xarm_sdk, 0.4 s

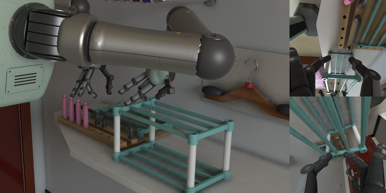R 499 -113 229, 16 53 -83, -96 29 0, 29, tips 0 -24 145, 23 98 133, 0 23 146, -23 103 129. L 470 128 197, 1 -30 -95, 100 0 1, 46, tips 0 38 145, 23 -102 130, 0 -25 147, -23 -100 132. Base. Camera -411 -1058 593, 66 71 -27, 74 -68 2
right.set_servo_cartesian([499.2, -113.2, 228.7, 179.8, 33.5, -107.2])
right.set_gripper_position(195)
right.move_thumb(0.0, -24.0, 144.9)
right.move_index(23.0, 98.0, 133.2)
right.move_middle(0.0, 22.7, 146.2)
right.move_ring(-23.0, 102.6, 128.8)
left.set_servo_cartesian([470.4, 128.0, 197.3, 179.5, 17.7, 89.8])
left.set_gripper_position(310)
left.move_thumb(0.0, 38.3, 145.1)
left.move_index(23.0, -101.7, 130.0)
left.move_middle(0.0, -25.3, 146.9)
left.move_ring(-23.0, -99.8, 131.7)
base.move(0.0, 0.0, 0.0)

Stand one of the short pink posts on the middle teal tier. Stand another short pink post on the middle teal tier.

right.set_servo_cartesian([497.2, -8.5, 225.2, 179.7, 33.4, -102.4])
right.set_gripper_position(200)
right.move_thumb(0.0, -24.2, 144.8)
right.move_index(23.0, 103.9, 127.3)
right.move_middle(0.0, 23.2, 146.3)
right.move_ring(-23.0, 102.7, 128.6)
left.set_servo_cartesian([477.5, 211.4, 182.9, 179.2, 21.8, 89.7])
left.set_gripper_position(158)
left.move_thumb(0.0, 28.0, 144.2)
left.move_index(23.0, -102.3, 129.7)
left.move_middle(0.0, -17.2, 144.9)
left.move_ring(-23.0, -101.9, 129.3)
